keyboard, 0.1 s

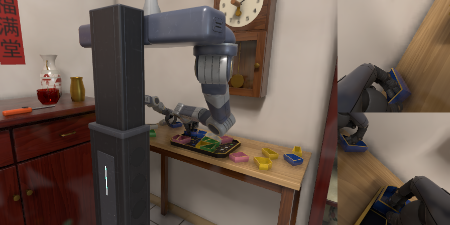R 134 417 1299, 16 95 25, 45 -30 84, 0, tips 15 39 124, 23 52 125, 6 53 125, -10 43 56, -22 41 51. L 22 427 1505, 7 95 32, -86 22 -46, 12, tips 15 -33 124, 23 -60 125, 7 -61 125, -10 -41 66, -21 -39 59. Base. Camera 452, 0 22 97, 100 -1 0

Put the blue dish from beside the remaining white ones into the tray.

R> f1 thumb -1 -7 2 index 1 3 1 middle 0 3 1 L> x8 thumb 0 -1 0 index 0 1 0 middle 0 1 0
